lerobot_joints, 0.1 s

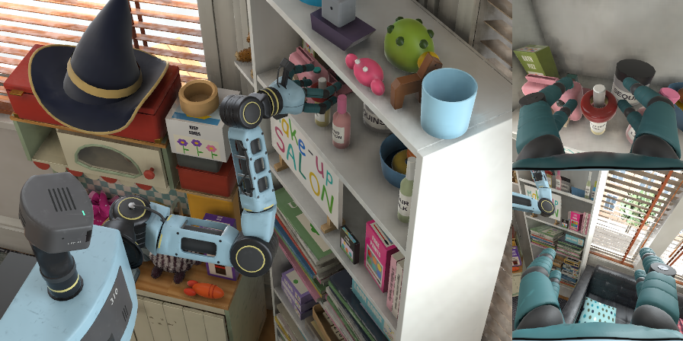R joints -10 39 63 121 128 -90 39, 324 -338 1405, 56 82 -11, 81 -52 26, 112, tips 19 -66 131, 19 66 131, -19 66 131, -19 -66 131. L joints 78 1 26 115 -52 -92 65, 396 574 1572, 52 81 -25, 84 -54 0, 68, tips 19 42 131, 19 -42 131, -19 -39 131, -19 40 131. Torso joints 886. Camera 735 -711 2695, -25 65 -72, 95 30 -6
{"right_j1.pos": -10.2, "right_j2.pos": 39.2, "right_j3.pos": 63.5, "right_j4.pos": 121.3, "right_j5.pos": 127.5, "right_j6.pos": -90.4, "right_j7.pos": 39.3, "right_grip.pos": 100, "right_thumb_x.pos": 18.6, "right_thumb_y.pos": -65.8, "right_thumb_z.pos": 131.2, "right_index_x.pos": 18.6, "right_index_y.pos": 65.7, "right_index_z.pos": 131.2, "right_middle_x.pos": -18.6, "right_middle_y.pos": 65.7, "right_middle_z.pos": 131.2, "right_ring_x.pos": -18.6, "right_ring_y.pos": -65.7, "right_ring_z.pos": 131.2, "left_j1.pos": 78.3, "left_j2.pos": 1.0, "left_j3.pos": 25.8, "left_j4.pos": 114.5, "left_j5.pos": -51.7, "left_j6.pos": -91.6, "left_j7.pos": 64.7, "left_grip.pos": 61, "left_thumb_x.pos": 18.6, "left_thumb_y.pos": 42.4, "left_thumb_z.pos": 131.3, "left_index_x.pos": 18.6, "left_index_y.pos": -41.9, "left_index_z.pos": 131.4, "left_middle_x.pos": -18.6, "left_middle_y.pos": -39.3, "left_middle_z.pos": 131.1, "left_ring_x.pos": -18.6, "left_ring_y.pos": 39.5, "left_ring_z.pos": 131.3, "t1.pos": 886.4}

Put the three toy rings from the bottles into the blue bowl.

{"right_j1.pos": -10.2, "right_j2.pos": 39.2, "right_j3.pos": 63.5, "right_j4.pos": 121.2, "right_j5.pos": 127.6, "right_j6.pos": -90.4, "right_j7.pos": 39.3, "right_grip.pos": 100, "right_thumb_x.pos": 18.6, "right_thumb_y.pos": -65.8, "right_thumb_z.pos": 131.2, "right_index_x.pos": 18.6, "right_index_y.pos": 65.7, "right_index_z.pos": 131.2, "right_middle_x.pos": -18.6, "right_middle_y.pos": 65.7, "right_middle_z.pos": 131.2, "right_ring_x.pos": -18.6, "right_ring_y.pos": -65.7, "right_ring_z.pos": 131.2, "left_j1.pos": 78.1, "left_j2.pos": 1.2, "left_j3.pos": 26.3, "left_j4.pos": 114.1, "left_j5.pos": -51.1, "left_j6.pos": -90.7, "left_j7.pos": 65.0, "left_grip.pos": 62, "left_thumb_x.pos": 18.6, "left_thumb_y.pos": 43.0, "left_thumb_z.pos": 131.3, "left_index_x.pos": 18.6, "left_index_y.pos": -43.1, "left_index_z.pos": 131.4, "left_middle_x.pos": -18.6, "left_middle_y.pos": -43.1, "left_middle_z.pos": 131.1, "left_ring_x.pos": -18.6, "left_ring_y.pos": 43.1, "left_ring_z.pos": 131.3, "t1.pos": 886.4}
